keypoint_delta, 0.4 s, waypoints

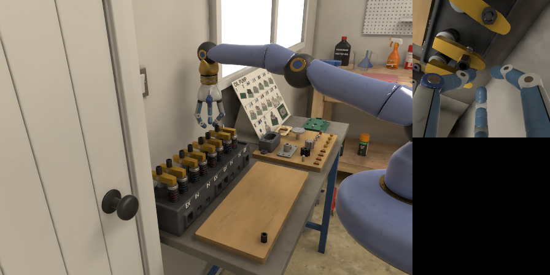R 0 415 1082, 0 100 1, -86 -1 51, 26, tips 0 -17 144, 20 11 147, -20 12 146. Base. Camera 594, -1 40 92, 100 3 0

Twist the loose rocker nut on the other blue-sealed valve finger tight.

R513500490504500498496500502t500493503i500500499m500500500 B500500500
